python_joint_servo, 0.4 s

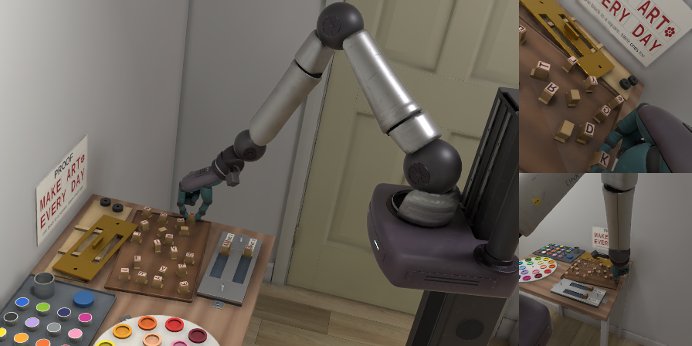R joints 44 55 15 104 -38 -12 5, 533 -208 28, 1 0 -100, 100 -7 1, 5, tips 15 33 124, 16 61 125, 6 44 73, -10 40 65, -21 39 58. Torso joints 735. Base. Camera 533 1216 1005, -9 -86 -51, -99 2 14
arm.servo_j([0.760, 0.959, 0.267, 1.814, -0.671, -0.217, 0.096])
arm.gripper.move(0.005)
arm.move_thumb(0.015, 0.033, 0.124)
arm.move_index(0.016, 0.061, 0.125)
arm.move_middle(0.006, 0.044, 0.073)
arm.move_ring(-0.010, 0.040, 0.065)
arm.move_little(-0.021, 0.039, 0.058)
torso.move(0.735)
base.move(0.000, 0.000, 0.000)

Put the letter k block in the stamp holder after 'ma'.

arm.servo_j([0.599, 0.836, 0.127, 1.894, -0.456, -0.233, 0.152])
arm.gripper.move(0.000)
arm.move_thumb(0.016, 0.039, 0.123)
arm.move_index(0.016, 0.056, 0.124)
arm.move_middle(0.006, 0.044, 0.069)
arm.move_ring(-0.010, 0.040, 0.060)
arm.move_little(-0.020, 0.039, 0.055)
